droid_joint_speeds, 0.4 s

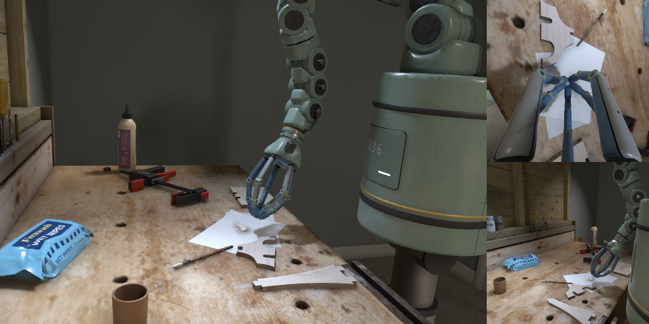R joints 69 23 -26 31 134 19 -86, 340 -167 50, 45 26 -85, 33 -94 -11, 8, tips 0 -10 192, 10 -3 192, 6 8 191, -6 9 192, -10 -3 192. Torso joints 415. Camera 653 710 387, -28 -93 -22, -96 28 6

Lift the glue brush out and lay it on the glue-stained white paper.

[-0.65, -0.05, 0.20, 0.05, 0.11, 0.00, 0.25, 0.79, 0.000, -0.030, 0.000, 0.026, -0.010, -0.003, 0.019, 0.024, -0.001, -0.018, 0.023, -0.003, -0.028, -0.008, 0.000, 0.000]
